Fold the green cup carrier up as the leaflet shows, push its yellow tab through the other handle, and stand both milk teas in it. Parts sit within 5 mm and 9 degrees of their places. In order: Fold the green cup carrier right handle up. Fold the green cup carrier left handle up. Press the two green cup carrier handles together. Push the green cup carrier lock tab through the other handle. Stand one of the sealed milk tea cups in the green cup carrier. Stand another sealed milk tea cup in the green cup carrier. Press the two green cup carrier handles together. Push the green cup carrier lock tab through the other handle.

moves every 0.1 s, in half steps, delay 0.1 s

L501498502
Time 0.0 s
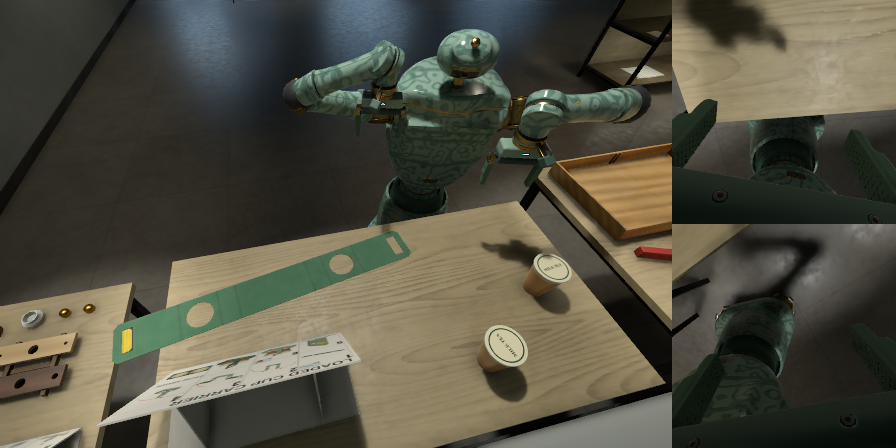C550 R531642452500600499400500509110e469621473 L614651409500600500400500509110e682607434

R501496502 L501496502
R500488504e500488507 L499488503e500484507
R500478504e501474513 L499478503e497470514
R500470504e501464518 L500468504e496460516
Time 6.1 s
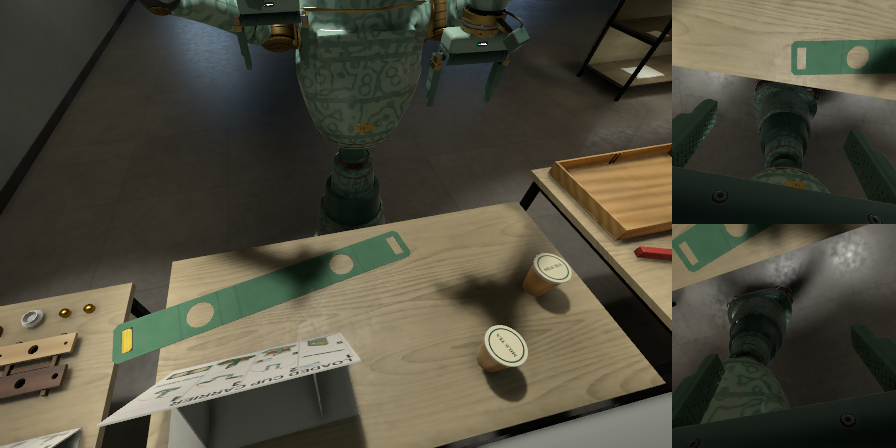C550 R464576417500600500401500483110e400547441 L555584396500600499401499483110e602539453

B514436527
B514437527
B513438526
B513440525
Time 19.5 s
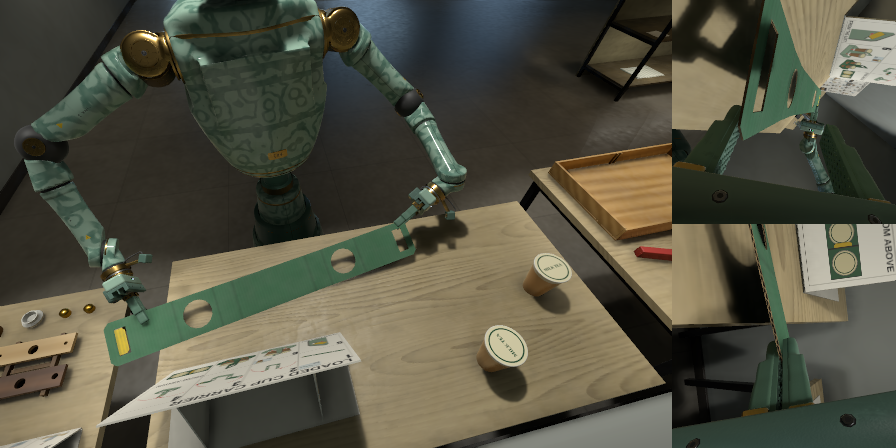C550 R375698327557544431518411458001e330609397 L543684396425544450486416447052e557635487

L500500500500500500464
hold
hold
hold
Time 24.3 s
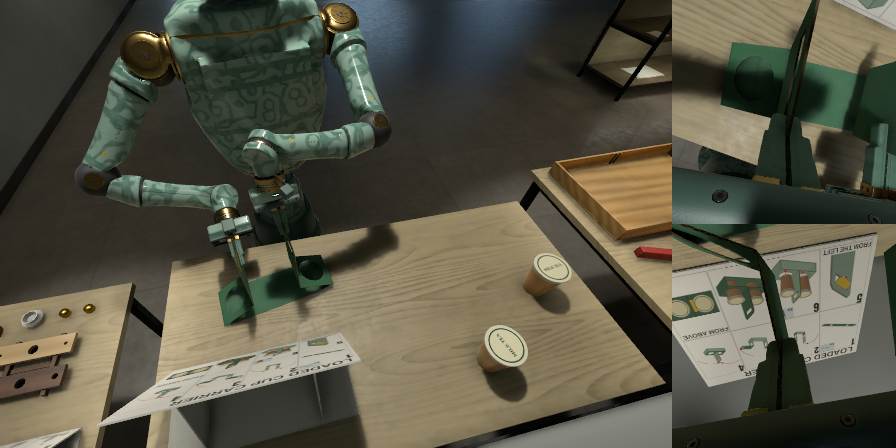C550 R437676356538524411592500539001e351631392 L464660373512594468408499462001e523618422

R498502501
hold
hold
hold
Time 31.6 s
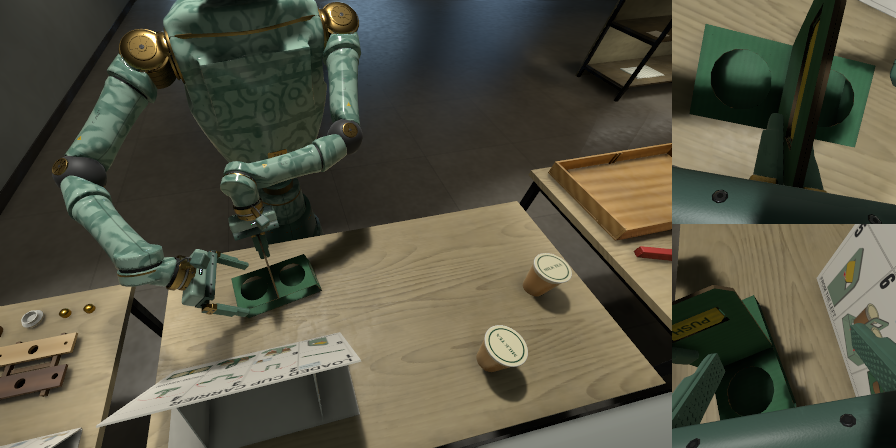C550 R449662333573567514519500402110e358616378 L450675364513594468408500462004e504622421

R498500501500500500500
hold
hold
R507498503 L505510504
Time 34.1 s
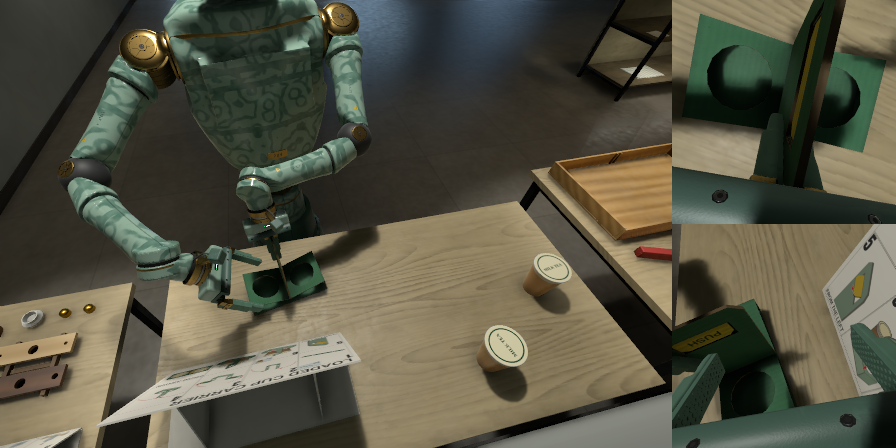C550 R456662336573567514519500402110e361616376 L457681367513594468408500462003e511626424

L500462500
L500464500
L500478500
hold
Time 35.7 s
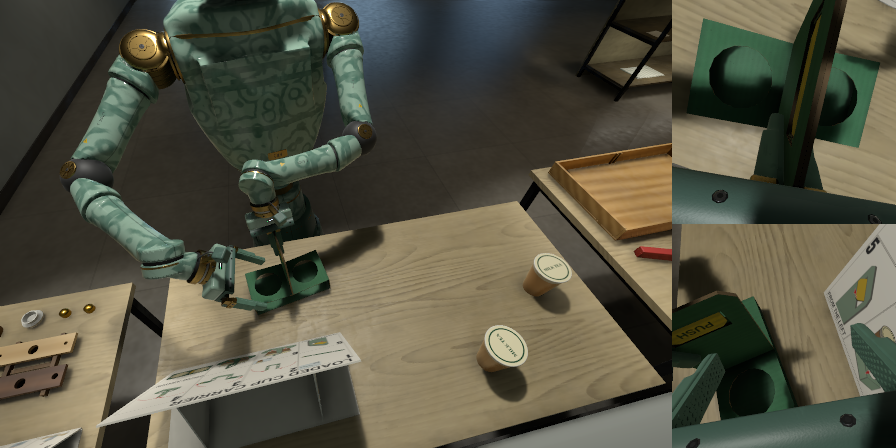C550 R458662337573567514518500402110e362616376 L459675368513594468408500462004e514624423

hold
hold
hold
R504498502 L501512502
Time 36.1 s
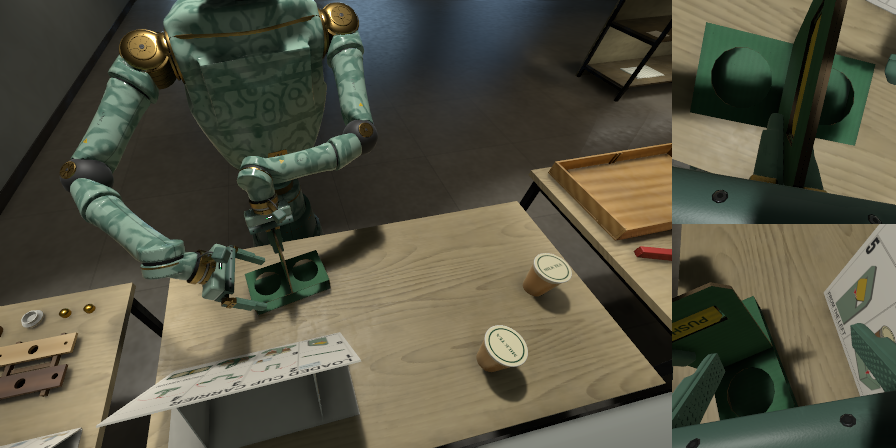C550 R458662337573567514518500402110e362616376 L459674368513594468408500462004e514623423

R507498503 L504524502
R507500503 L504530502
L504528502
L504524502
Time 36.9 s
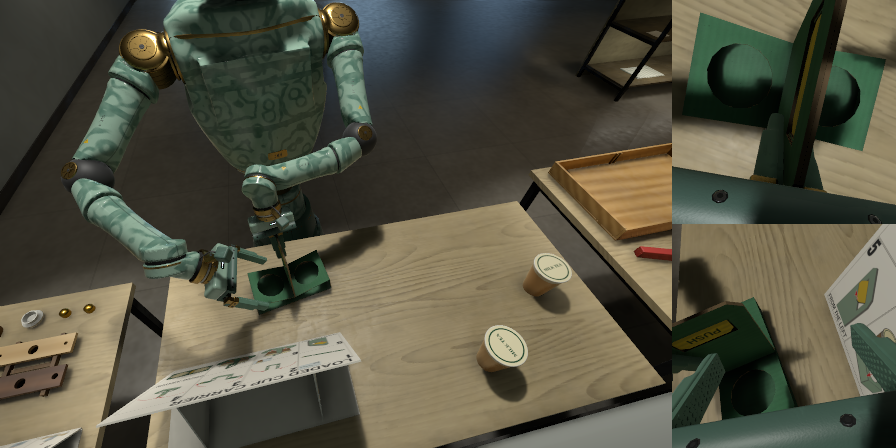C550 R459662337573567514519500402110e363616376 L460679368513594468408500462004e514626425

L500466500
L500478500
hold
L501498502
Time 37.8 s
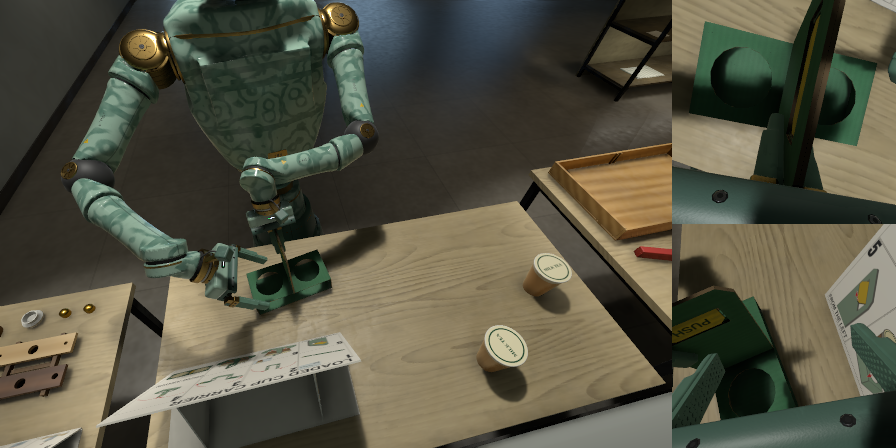C550 R459662338573567514518500402110e363617376 L460677368513594468408500462004e515625424

R504498502 L504528502
L504522502
L502512503
L504494502
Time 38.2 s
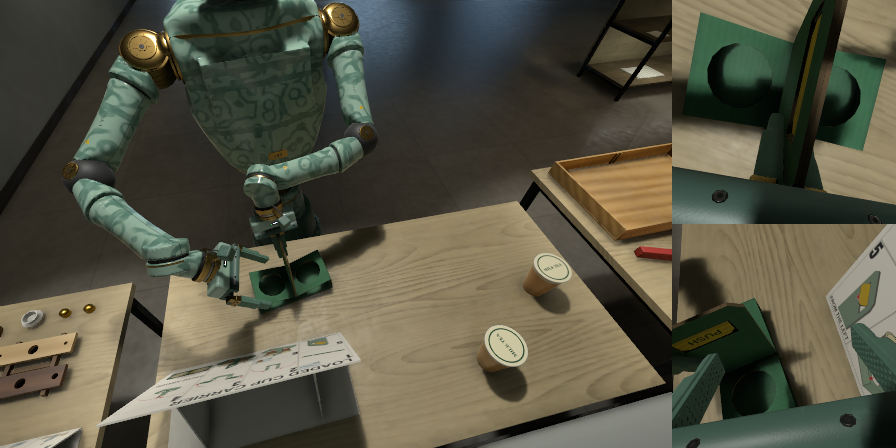C550 R460662338573567514518500402110e363617376 L461681368513594468408500462004e515627426

L501474502
L500464500
L500466500
L500478500
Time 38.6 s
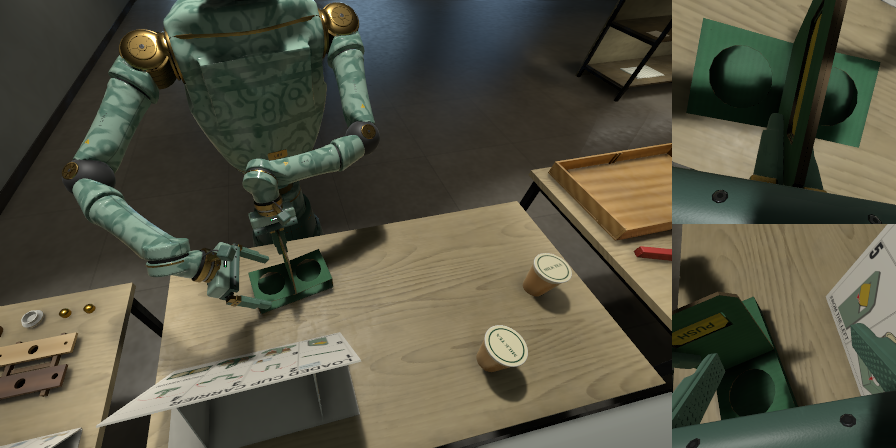C550 R460662338573567514518500402110e363617376 L461675369513594468408500462004e516625425

R500500500
hold
hold
R517502513
R534502522
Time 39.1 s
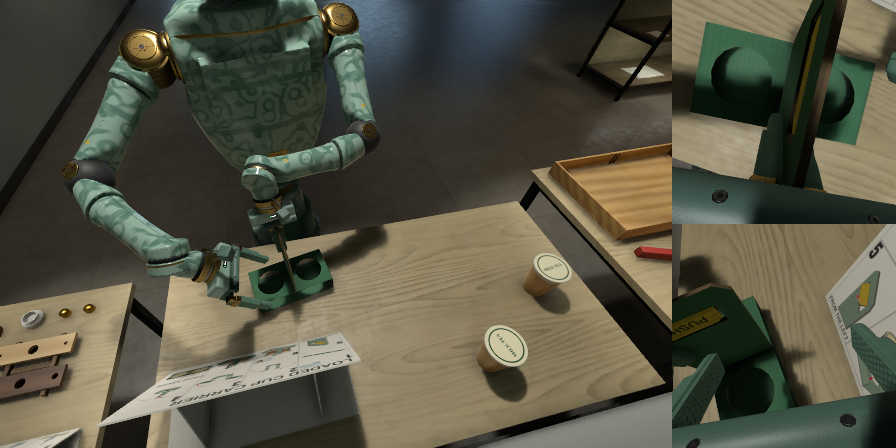C550 R460662338573567514518500402110e364617376 L461674368513594468408500462004e516624424

R534502522
R523500512
R517500509
R516498507
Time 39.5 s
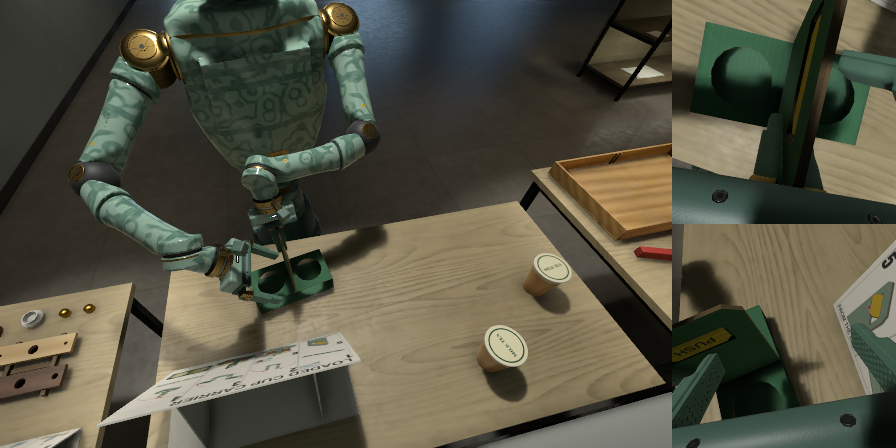C550 R466662341573567514518500402110e367618375 L461674368513594468408500462004e516624424

R517498509
R516498507
R510500506
hold
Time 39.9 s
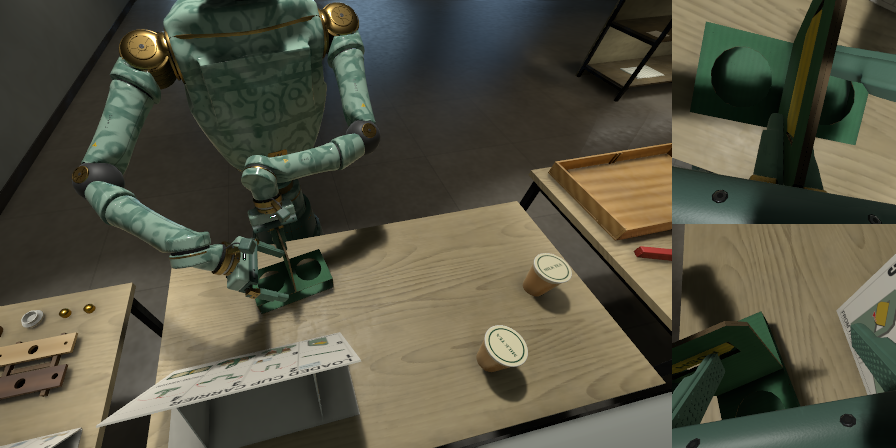C550 R469662343573567514519500402110e369618375 L461674369513594468408500461004e516624424

hold
hold
R505498501
R509498504
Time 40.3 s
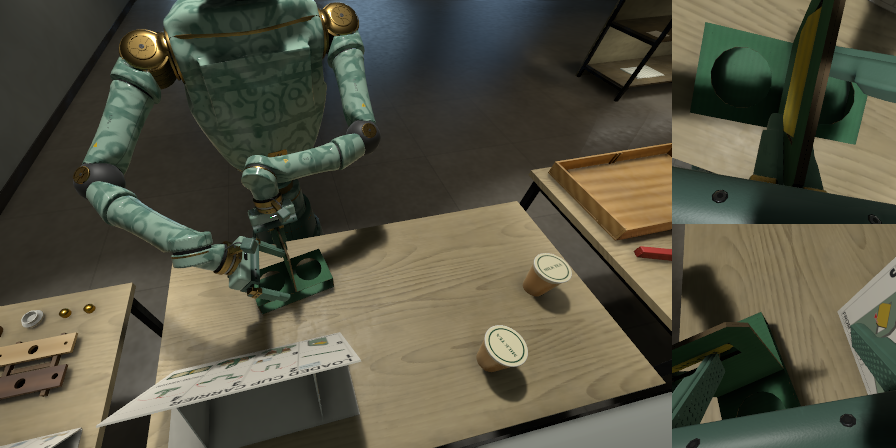C550 R469662343573567514519500402110e369618375 L461674368513594468408500461004e516624424

hold
hold
hold
R481496492
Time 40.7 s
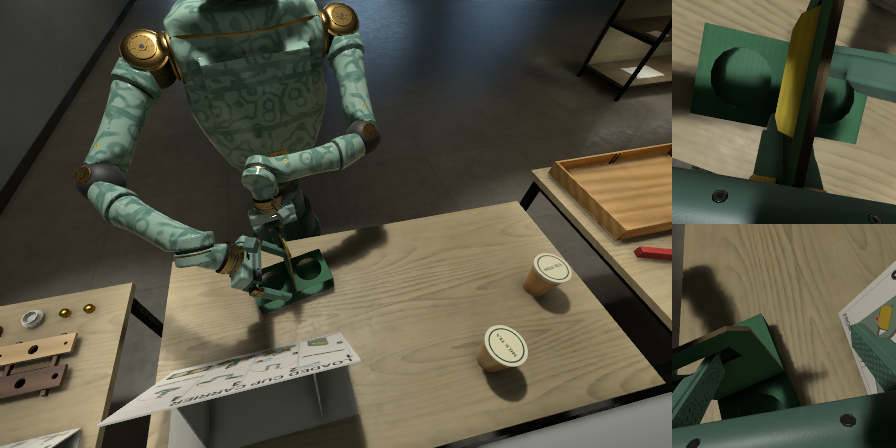C550 R470663343573567514519500402110e369618375 L461674368513594468408500461004e516624424

R460492484 L498500501500502500540
R444492477499500503500 L500500500500502500540
R439490476500500507500 L500500500500500500540
R434480472499506514500 L501498502500500500516
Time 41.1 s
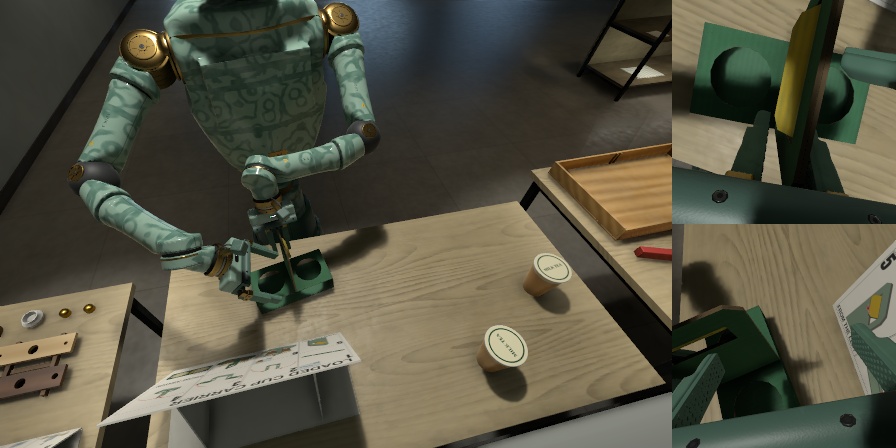C550 R462661340572568514519500402110e364616375 L461674368513594468408500462044e516624424

R432470468499514522500e463450492
R444460468502522522500
R461456470502530520500 L498496504
R469456472503534517500 L491480524
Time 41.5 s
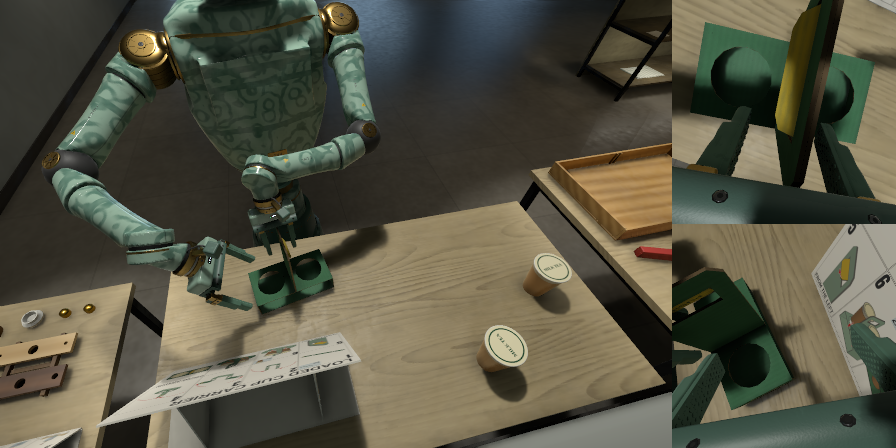C550 R450655333563577506507502400110e357606374 L461674369513594468408500462056e516624424

R472458473504532514500 L483460545e508488493
R481472484503520510500 L477450558e507482489
L476448557500500500540
R500498500 L482434541502500499540
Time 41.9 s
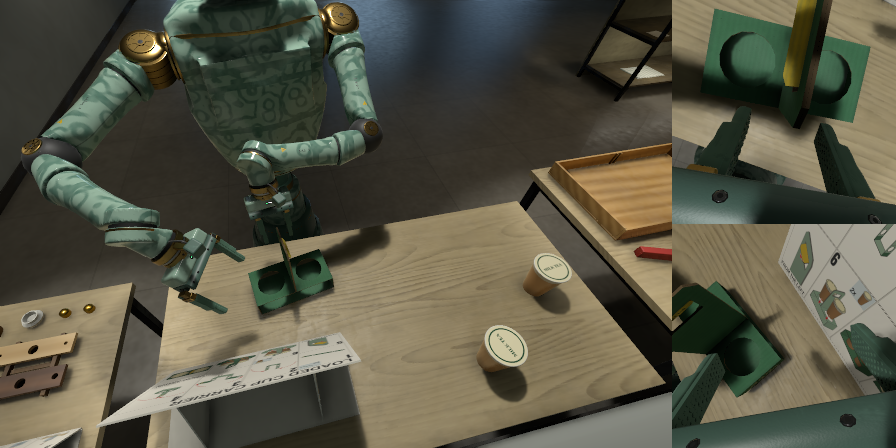C550 R445648329556583497488504401110e355602373 L457666378513594468407500462056e518621423

R502498499500500500500 L493420523502500499540
L507414503502504499521
L521420488502508499500
L543444467502516499500e534478503
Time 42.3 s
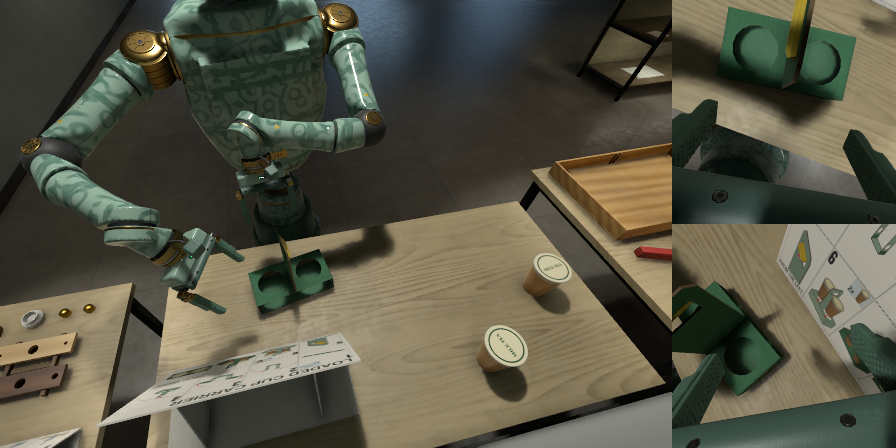C550 R445648328556583497488504401110e355601373 L457650381512594468407500464110e520610418

R501500502 L562468451500522500500e543514521
L577488442500528500500
L584498438500530500500
L585500435500530500500
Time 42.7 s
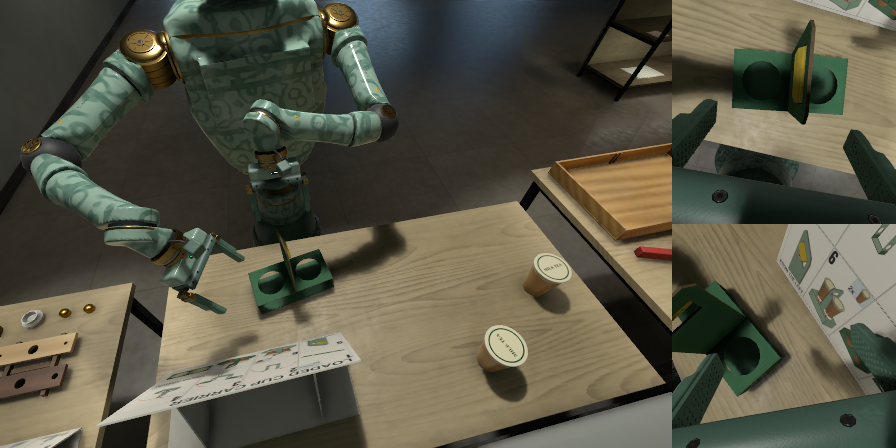C550 R445648329556583497488504401110e355602373 L470644371507594467402500480110e530614423

L583500436500530500500
L581500437499532498500
L580504438499530498500
L570518446499526498500
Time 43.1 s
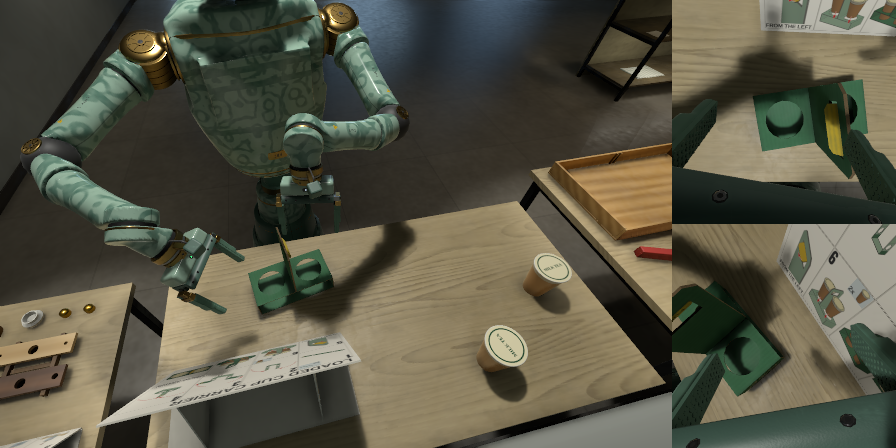C550 R445648328556583497488504401110e355602373 L487645357499594466400500503110e535615427

L558536456498522501500
L538558470498514501500
L524578481497508499500
L511594491499504498500
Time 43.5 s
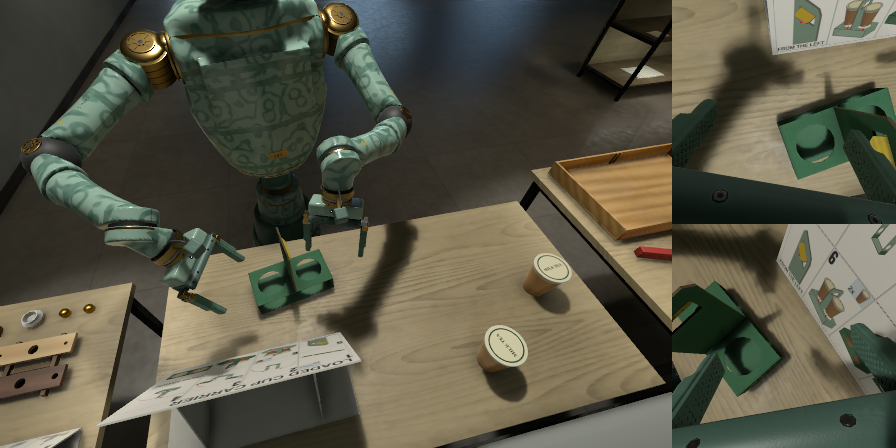C550 R445648328556583497488504401110e355602373 L498654349494594467401499516110e536620430

L503598498
L498564501498502501500
L497526502
hold
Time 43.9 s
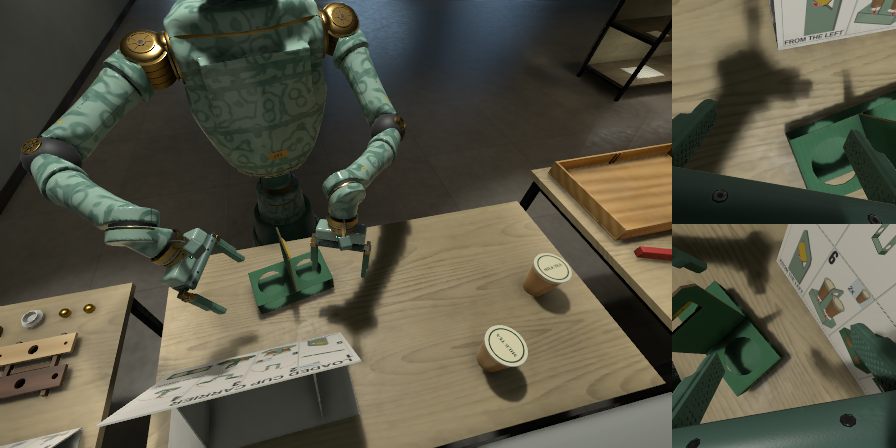C550 R445648328556583497488504401110e355602373 L499669348493594466402500518110e534625432

hold
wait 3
L498498501
hold
hold
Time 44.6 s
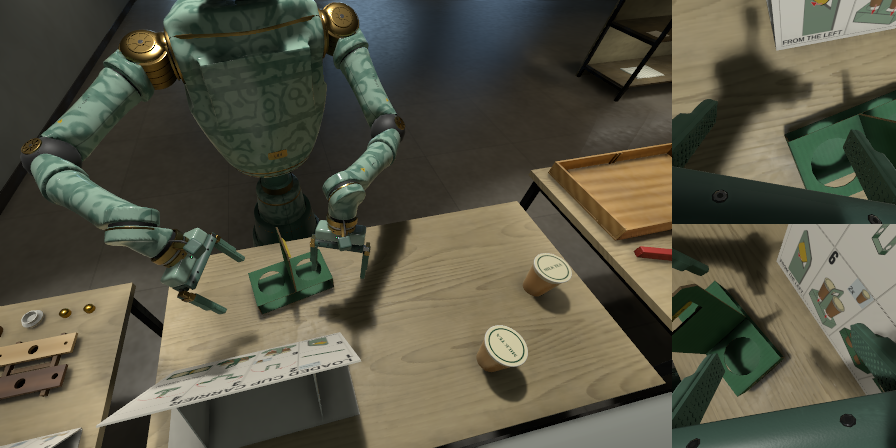C550 R445648328556583497488504401110e355602373 L499669348493594466402500518110e533625432

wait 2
B502502502
B505505504
B507509505
B509512507
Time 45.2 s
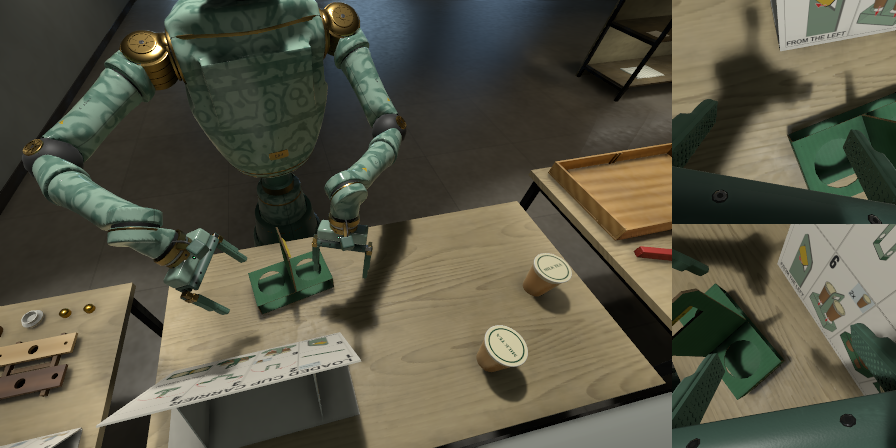C550 R449648328556583497489504401110e358602372 L502669348494594466402500517110e536625432

B512514509
B514516511
B516519512
B518522513
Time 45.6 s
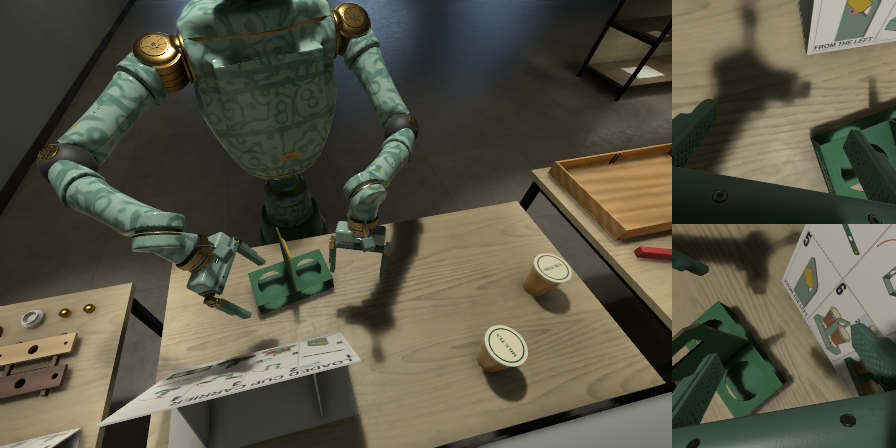C550 R461648325556583499492504400110e370602367 L514669347495594466401500514110e546625433

B520524515
B522526517
B523528518
B524530518
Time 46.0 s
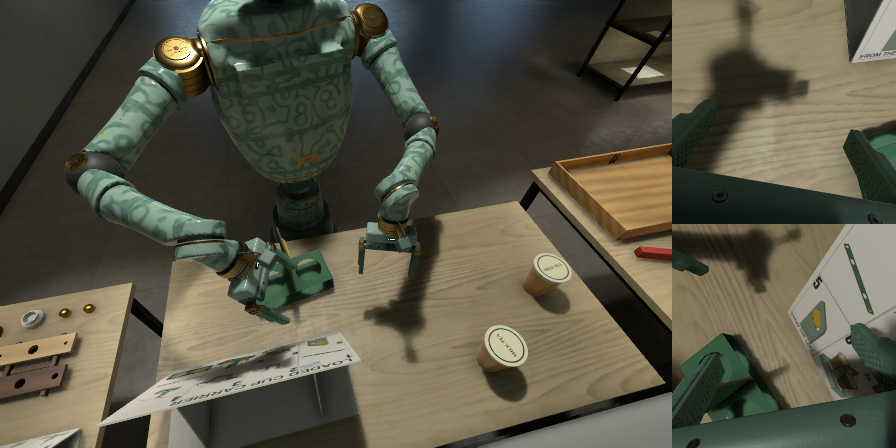C550 R482648323556583501497504400110e388602359 L533669347496594466400500510110e561625434

B525531519
B527532520
B527533521
B528534522
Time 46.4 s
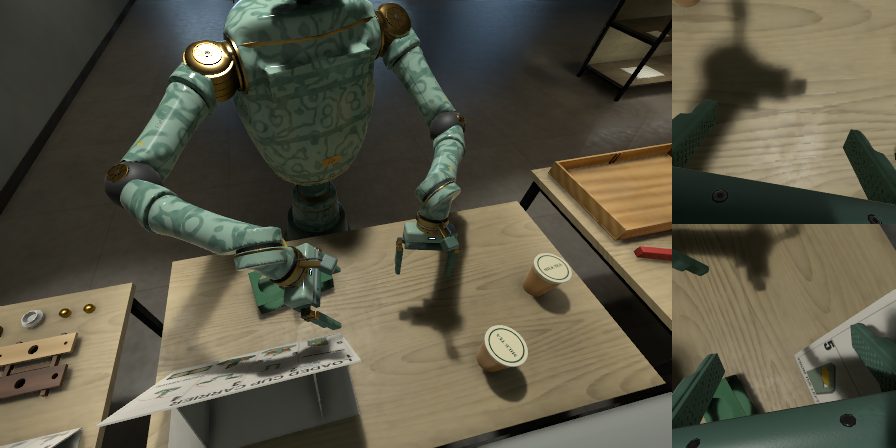C550 R507648321556583505502504400110e411602352 L557669347498594466400500504110e579625436

B528534522
B528534521
B528534521
B528534521
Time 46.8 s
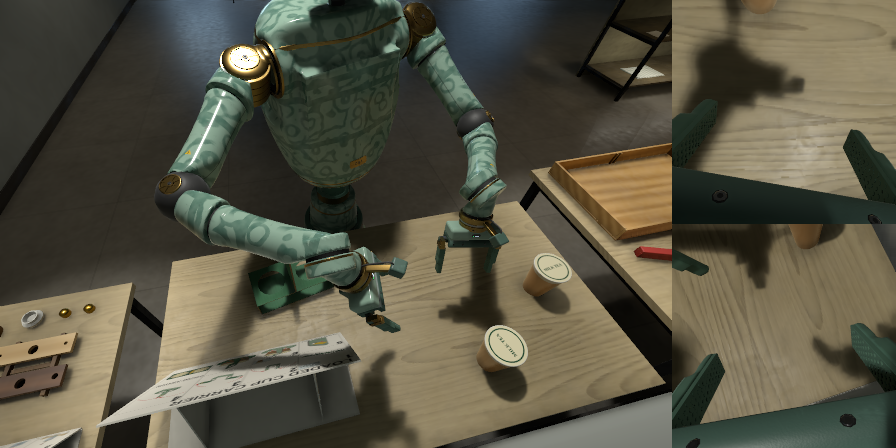C550 R534648320556583508508504400110e437602345 L582669350500594465400500498110e599625440

B527533521
B526532521
B525531520
B524530518
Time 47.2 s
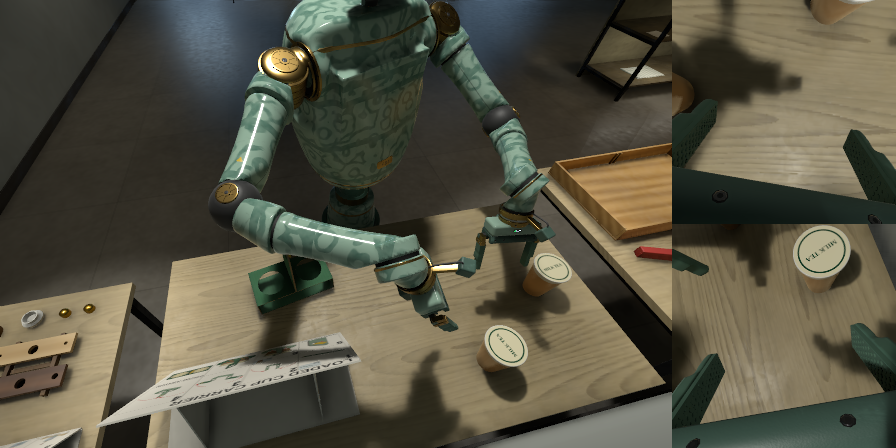C550 R560648321555583512514504401110e461602340 L606669354503594466400500492110e617625445

B523528517
B522526517
B520524515
B518522513
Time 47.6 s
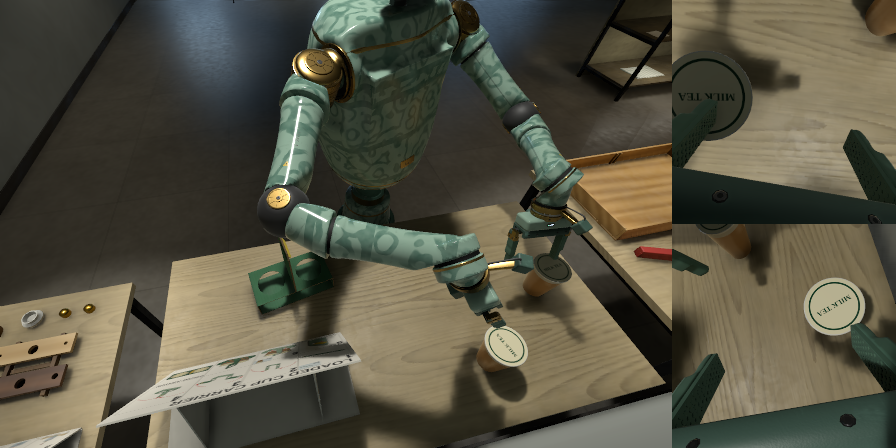C550 R581648323554583514519504402110e481602338 L625670358504594466401500487110e632625449

B516519512
B514516511
B512514509
B509511507
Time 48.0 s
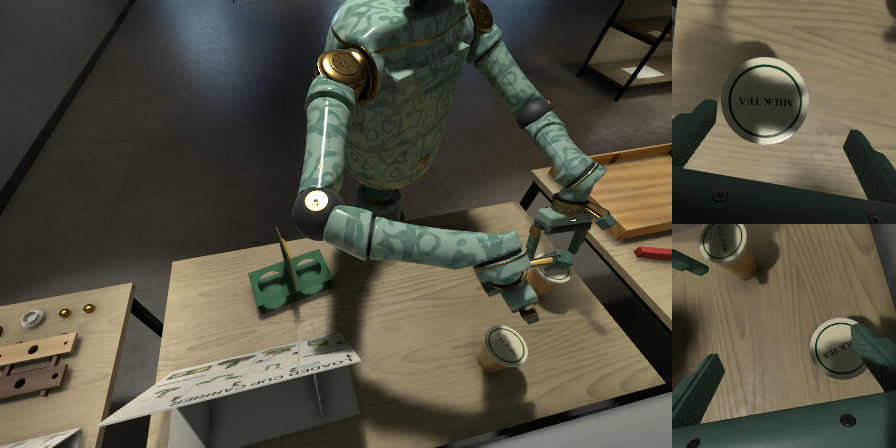C550 R594648325554583516522504403110e494602336 L638670361505594466401500484110e642625452

B507508505
B504506504
hold
hold
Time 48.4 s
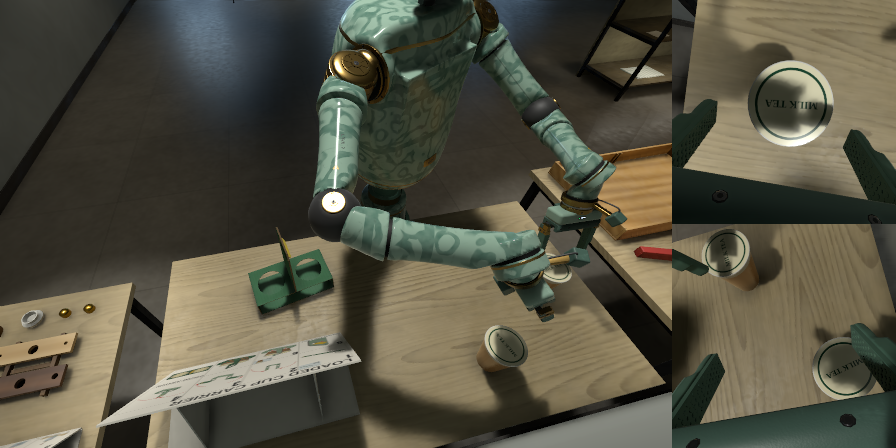C550 R599648326554583517523504403110e499602336 L642670362506594466402500483110e645625454

hold
hold
hold
hold
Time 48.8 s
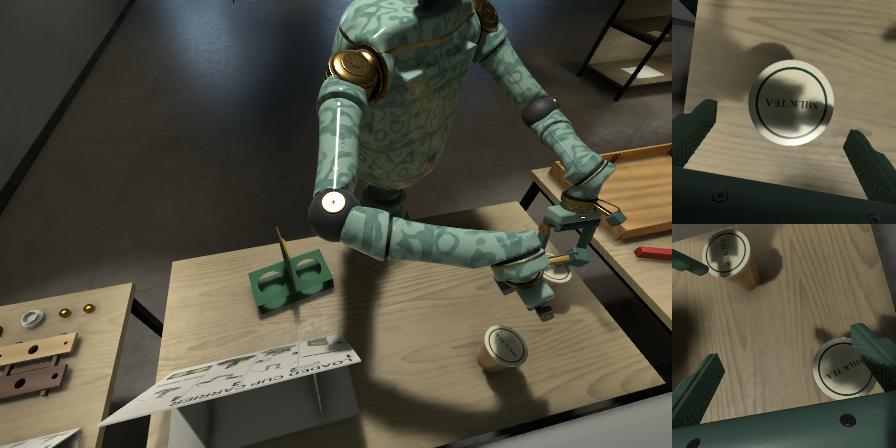C550 R599648326554583517523504403110e499602336 L642670362506594466402500483110e645625454

hold
hold
R492516486499512505500
R485532472499526510500
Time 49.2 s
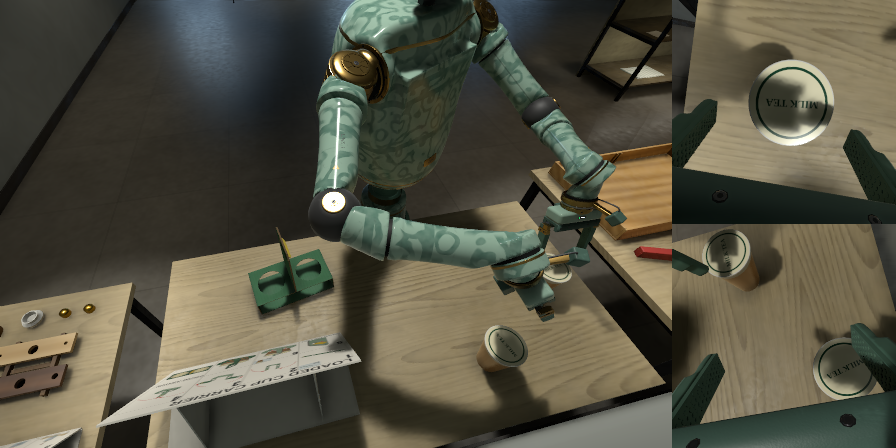C550 R598649325553583515520504402110e499602336 L642669362506594466402500483110e645625454

R481540465498532513500
R479540466498532515500
R479540466498532515500
R482540466497532514500
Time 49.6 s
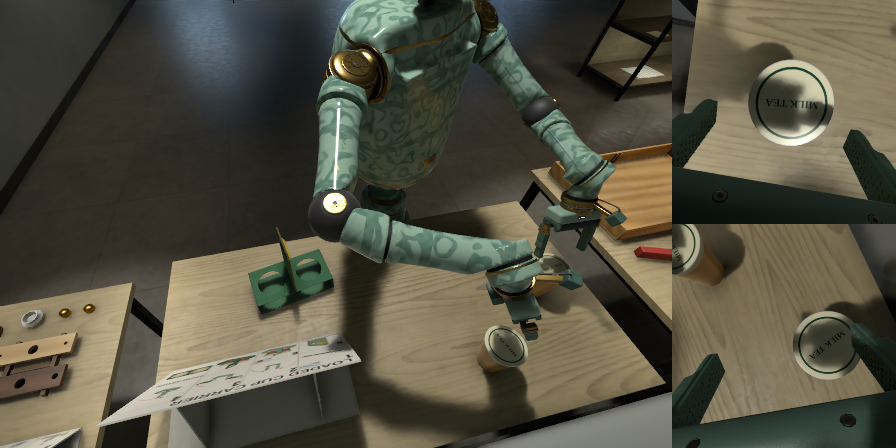C550 R594658317546589502497504400110e499602336 L642669362506594466402500483110e645625454

R482540466498532513500
R479540466499532514500
R478540467498532515500
R480536470497530514500
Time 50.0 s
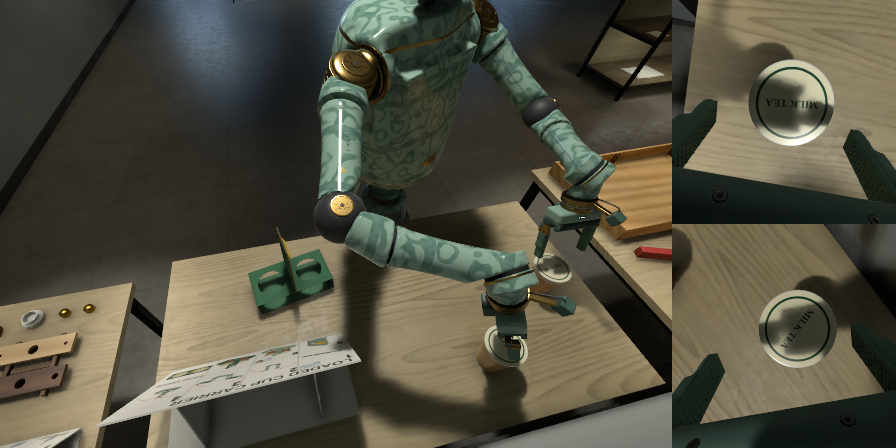C550 R590666310536593492474502404110e502604336 L642669362506594466402500483110e645625454

R489522481498520508500
R496508493
R497500499
hold
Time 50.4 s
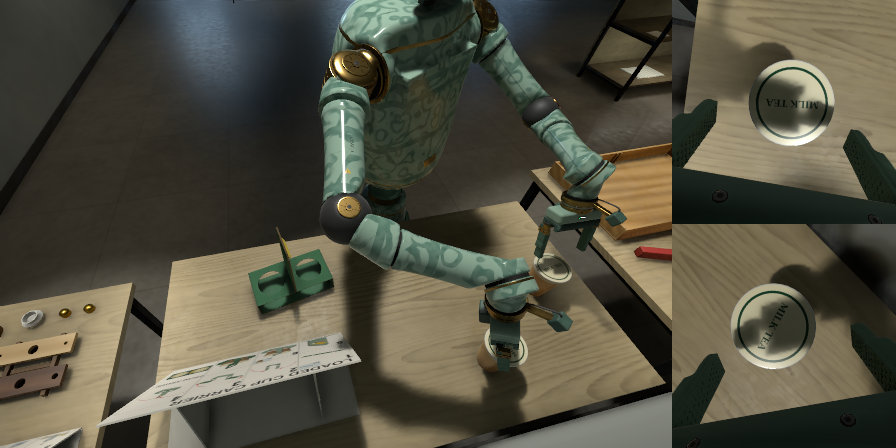C550 R589670307532594488465500406110e503604337 L642669362506594466402500483110e645625454

hold
hold
R521530504 L496530481
R540560504 L492560463
R543578502 L494580462
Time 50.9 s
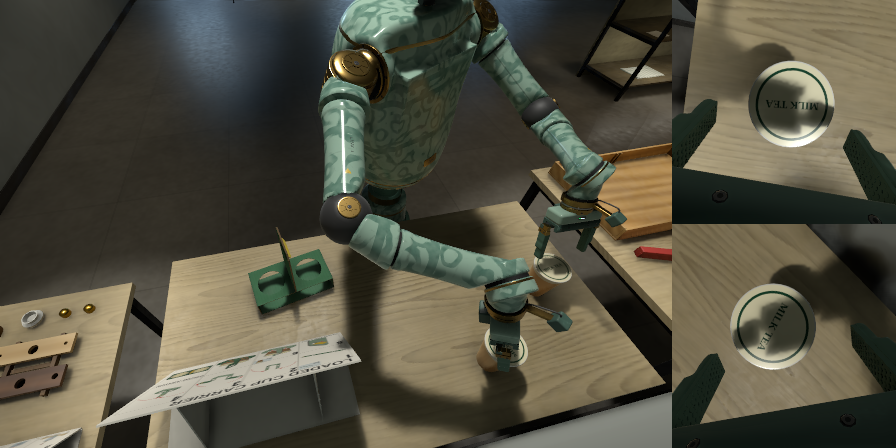C550 R591673308532594488465500406110e508608338 L641673360506594466401500483110e642626450

R532574495 L500574469
R519556496 L501554483
R509532499 L499530491
R503512498 L499514498
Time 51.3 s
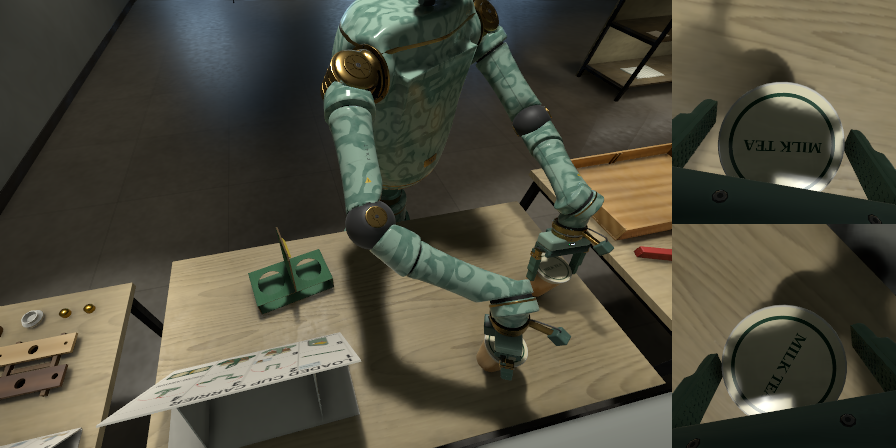C550 R597687307532594489465501406110e516614341 L641687354506594466402500483110e636627446

R500504500
hold
hold
hold
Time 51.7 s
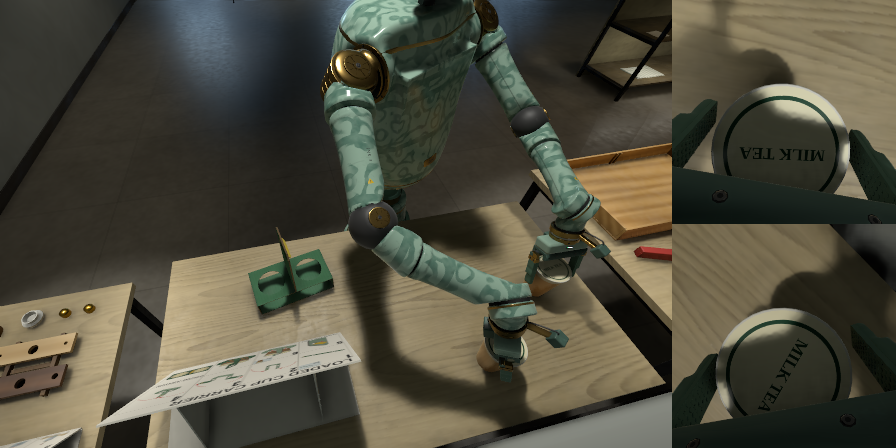C550 R597688307532594488465500406110e516614341 L641688354506594466402500483110e635627446

R500500500498498501474 L500498500500500500474
hold
R501498502500500500500
hold
hold
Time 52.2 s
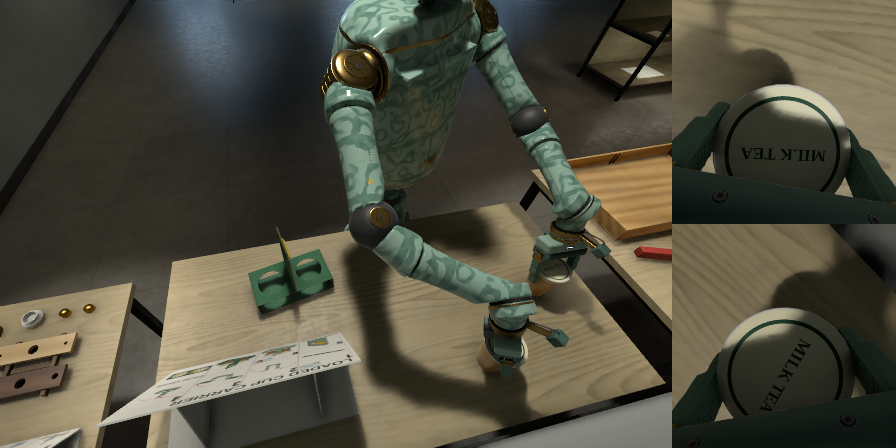C550 R598688307532594488466500406091e516614341 L641688354506594466402500483090e635627446

hold
R499498503500500500490 L498500501500500500490
R499494503 L498496501
R500476500 L498476501
R500454500 L499454503500502500500
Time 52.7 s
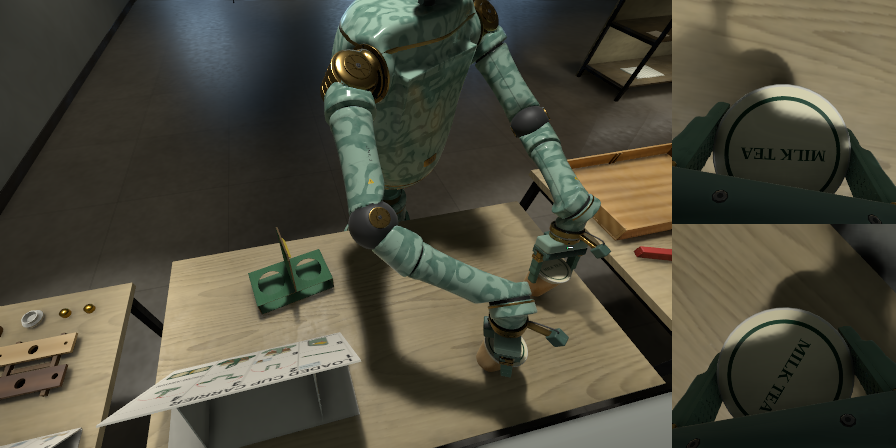C550 R598687307532594488466500406091e516613341 L641687354506594466402500483090e636627446

R498436508500494500500 L492446514500510500500
R495424519500486500500e475462482 L482450532500518500500
R493412532502476499500e470456481 L471460550500526500500
R491402540502468499500 L464468564500534500500
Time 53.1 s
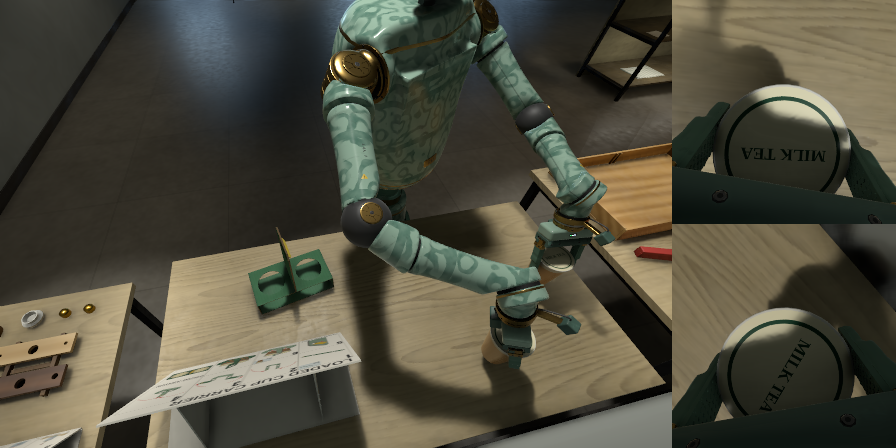C550 R597672310533594491474500403091e511606337 L638677360502594466400500494090e641628452

R492398545500464500500 L459474571500540500500
R491398547500464500500 L459474571500542500500
R491398547500464500500 L459474571501542502500
R491406543500466500500 L459474571501540502500
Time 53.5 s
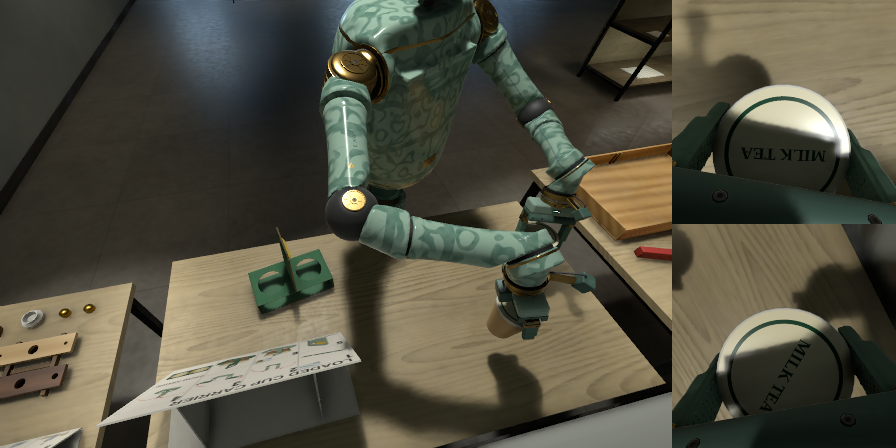C550 R595652320534594499499499400091e505598335 L630672374492594466403500522090e648630464

R494438529500476500500 L458474574502540499500
R498474513 L458476574502540499500
L459474571501542502500
R500496500 L461476568501538502500
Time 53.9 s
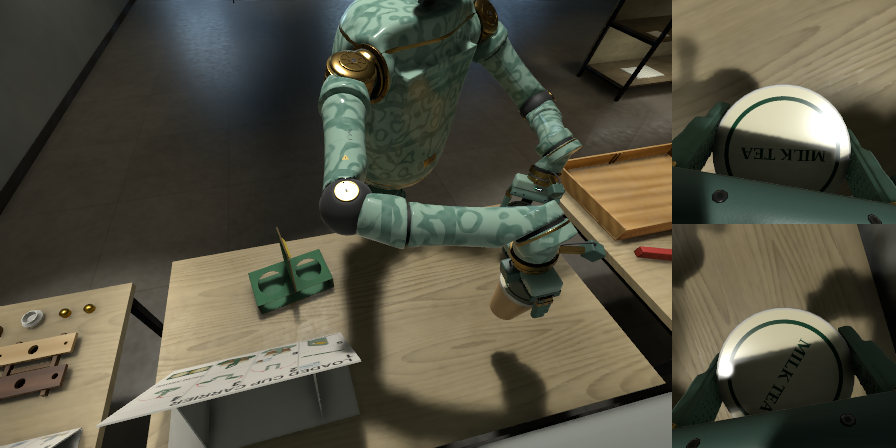C550 R594645323534594503510499401091e504595334 L622668389483594470413500549090e653629474

L476484545500524500500
L488492519500510500500
L498496504
hold
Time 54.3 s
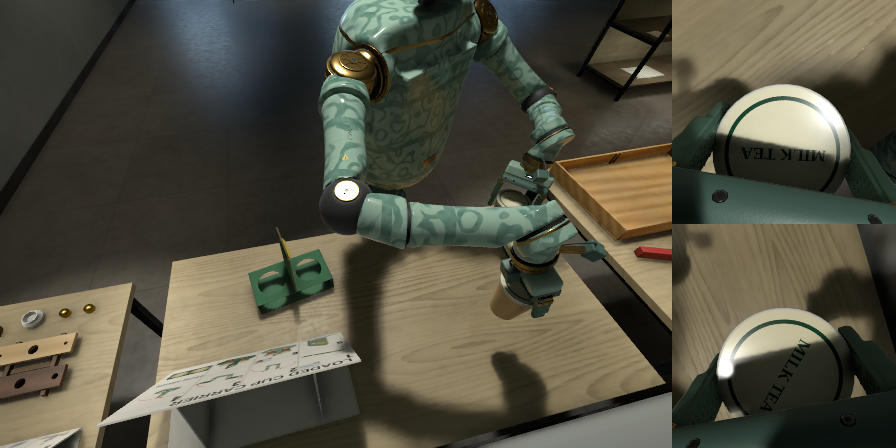C550 R594645323534594503510499401091e504595334 L618666395480594472419500558090e655628478

hold
B498498498
B495495494
B491491490
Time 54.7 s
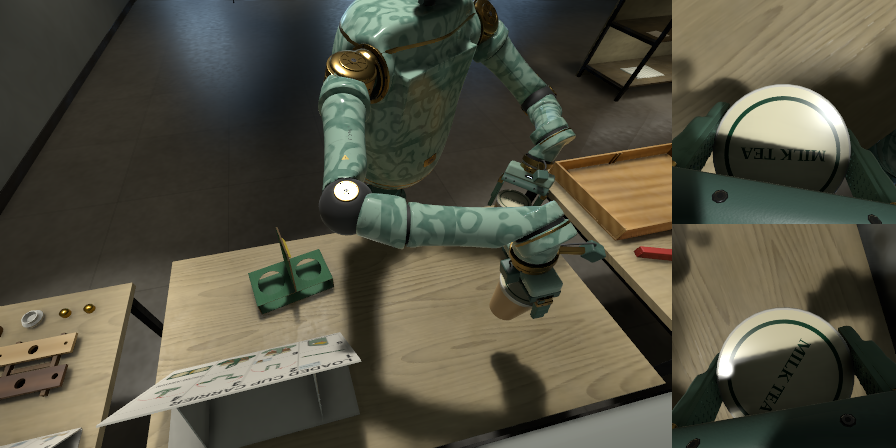C550 R593645323534594503509499400091e502595335 L617666394480594472419500559090e654628477

B487486486
B483482481
B479479477
B476476474
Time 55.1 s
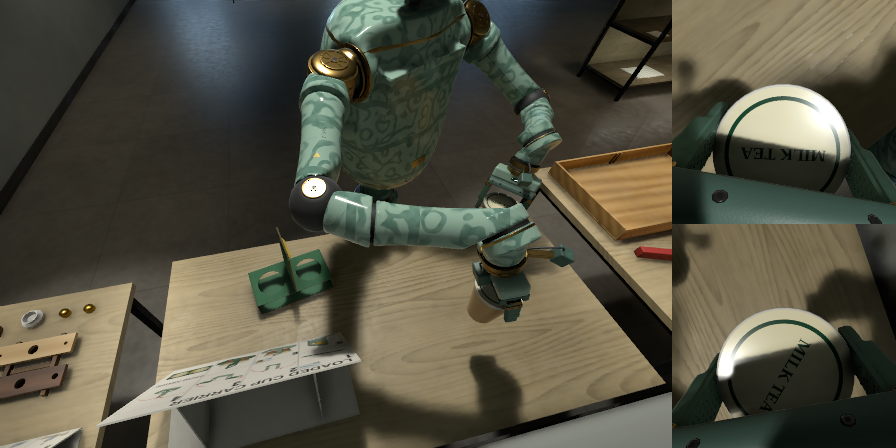C550 R575645320534594501504499400091e486595337 L604666391478594473422500563090e645628471

B473473471
B470471467
B468468465
B466466463
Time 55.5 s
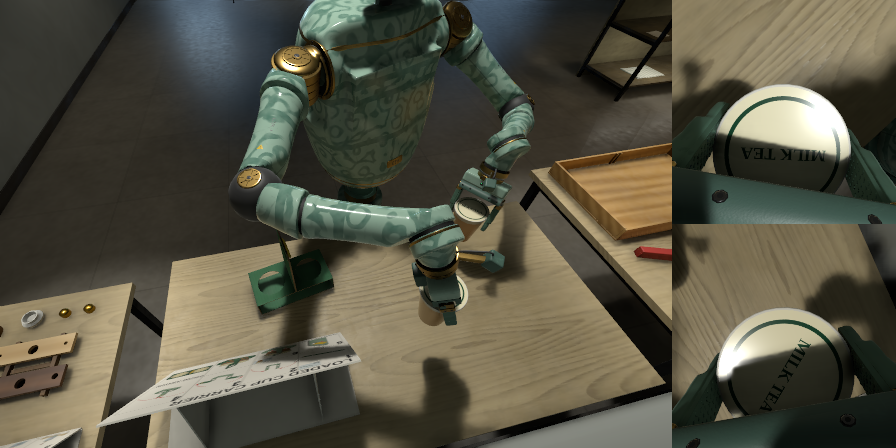C550 R546645319534594498495499400091e458595344 L580666386476594475428500570090e628628463

B464465461
B463464460
B462463459
B462463459
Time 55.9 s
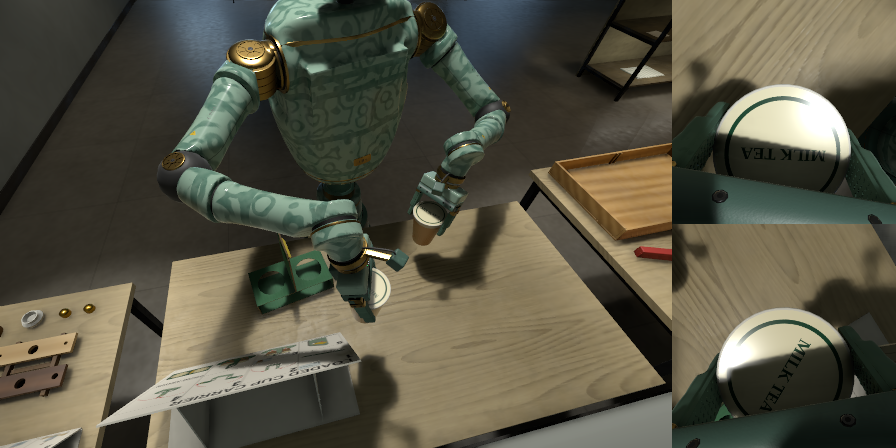C550 R508645321534594494484499401091e424595356 L550666384473594478437500577090e607628455

B463464460
B463464461
B464465461
B466467463
